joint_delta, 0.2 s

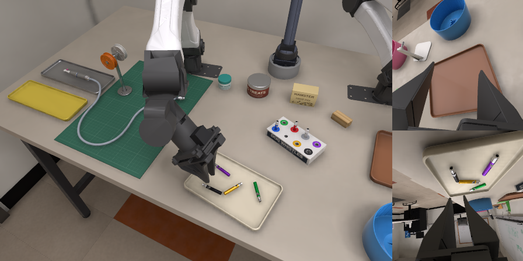R joints 14 32 84 40 52 -53, 505 -108 57, 17 68 -71, -97 24 0, 20. L joints -31 -70 164 35 65 116, 284 307 118, 82 -1 -57, -41 -70 -59, 75. Camera 839 13 602, -62 -26 -74, -32 95 -6

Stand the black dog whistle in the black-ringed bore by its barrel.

R500504507489498495500
